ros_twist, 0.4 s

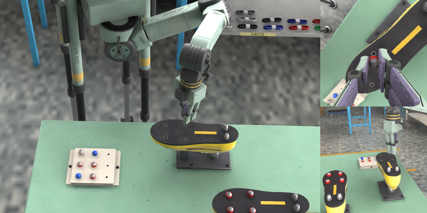R 628 96 188, 0 -1 -100, 93 36 0, 15. Base. Camera 1589 -389 1460, -61 25 -76, 34 94 4

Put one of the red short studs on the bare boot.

twist: {linear: {x: 0.000, y: 0.001, z: -0.015}, angular: {x: 0.00, y: 0.00, z: 0.11}}
gripper: {position: 0.008}
cmd_vel: {linear: {x: 0.000, y: 0.000}, angular: {z: 0.000}}
